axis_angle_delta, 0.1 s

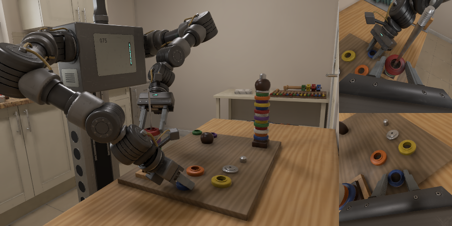R 612 -205 38, 21 69 -70, 96 -30 0, 44. L 486 -187 170, 31 -65 -69, -90 -43 0, 53. Camera 989 -715 379, -61 76 -22, 78 62 -5

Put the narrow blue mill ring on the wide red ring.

right position: 0.0 0.0 1.4; rotation: 0.16 -0.92 -0.36 0.3; gripper: 3.4
left position: 0.0 0.0 -0.2; rotation: 0.96 0.28 -0.05 0.2; gripper: 7.0
